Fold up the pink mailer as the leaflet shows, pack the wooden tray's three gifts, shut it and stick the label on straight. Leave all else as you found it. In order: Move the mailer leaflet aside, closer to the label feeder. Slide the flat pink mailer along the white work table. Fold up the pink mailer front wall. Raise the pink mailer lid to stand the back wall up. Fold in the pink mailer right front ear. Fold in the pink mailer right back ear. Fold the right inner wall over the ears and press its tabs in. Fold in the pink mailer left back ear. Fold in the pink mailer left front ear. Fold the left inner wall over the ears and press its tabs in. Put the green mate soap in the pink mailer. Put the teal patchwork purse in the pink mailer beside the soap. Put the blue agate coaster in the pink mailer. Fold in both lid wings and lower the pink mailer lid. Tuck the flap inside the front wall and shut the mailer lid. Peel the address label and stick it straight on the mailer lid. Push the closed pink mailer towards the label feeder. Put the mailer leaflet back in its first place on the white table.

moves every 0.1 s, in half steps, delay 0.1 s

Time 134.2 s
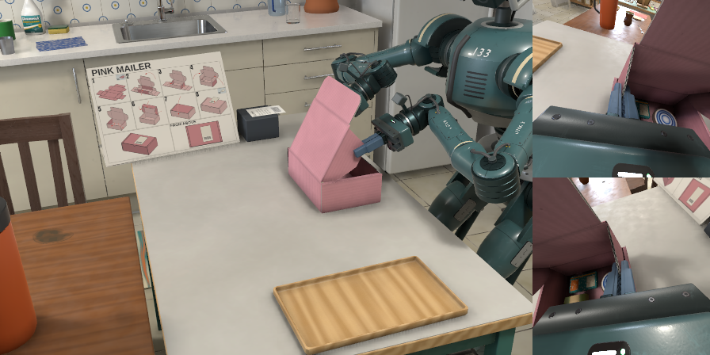C526 R533647626419553476473503596003e561632710 L548646572410533471470500595002e612637515

R513552502502500506500e511522509 L511544504494502529500
R510548502502500506500e510516505 L508542503494502527500
R504536499 L503530503496502514500
R500522500504500496500 L500518503
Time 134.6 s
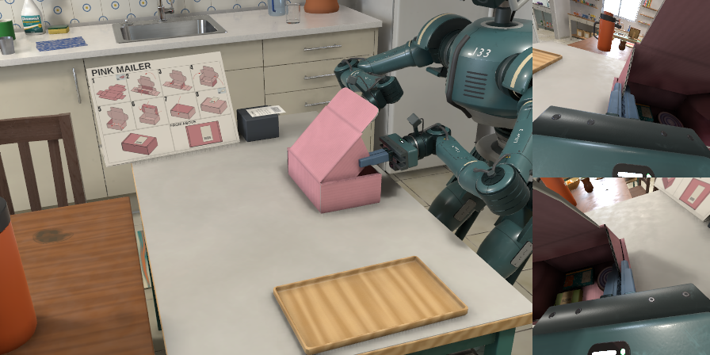C526 R536654627415546474473503596003e564637712 L551652572405508470470499595002e616644515

hold
hold
R499502499500500500500
hold
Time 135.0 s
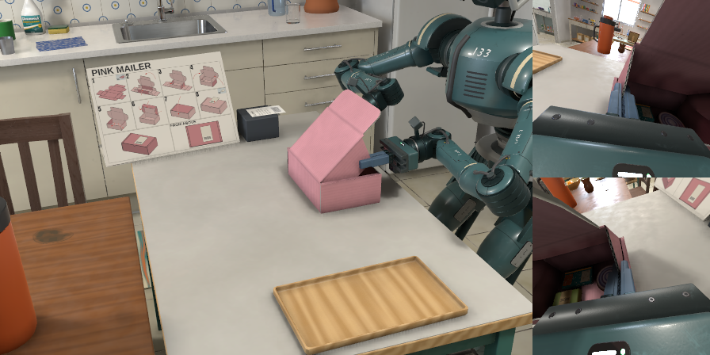C526 R536655627415545474473503596002e564638713 L551653572405507470470499595002e617645515

R497500500
hold
R500500500
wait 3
R499500499500500500516
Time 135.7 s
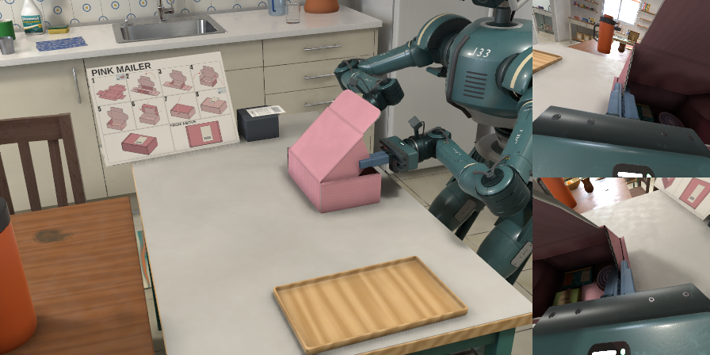C526 R536655627415546474473503596002e564638713 L551653572405508470470499595002e617645515

hold
hold
hold
hold
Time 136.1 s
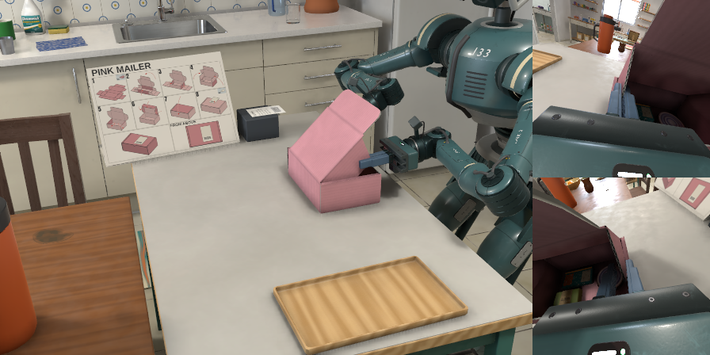C526 R536654627415546474473503596018e564638712 L551653572405508470470499595002e617645515

R510498505508500488500
R526490509517500474500
R543474510520498469500
R555456510519498467497e468460461
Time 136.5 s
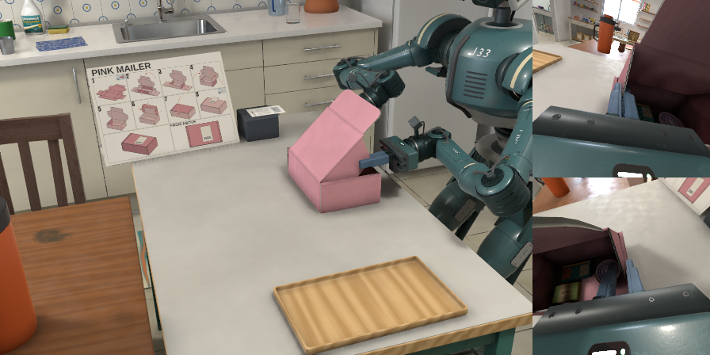C526 R540653628421557478472499596018e563636711 L551653572405508470470499595002e617645515

R561438505515500468500e459432454
R563424495510500469494e457404445
R558418478505502472500e461390441
R553418464500502473500e473386439
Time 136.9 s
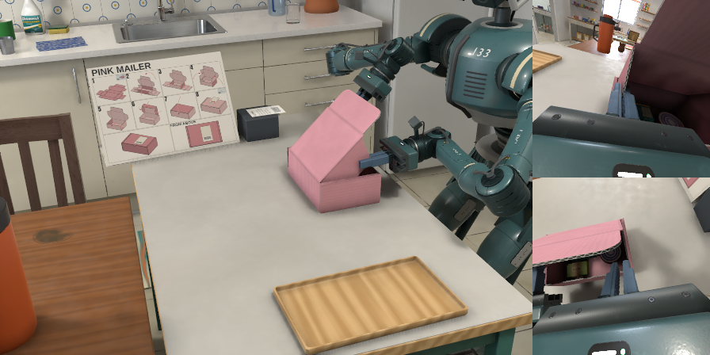C526 R553639628436575483470496595008e555623701 L551653572405508470470499595002e617645515

R544416453496502474500e487382450
R534414451496500474492e501382465
R509420450495500473500e512392484
R478434445493500471500e516416500
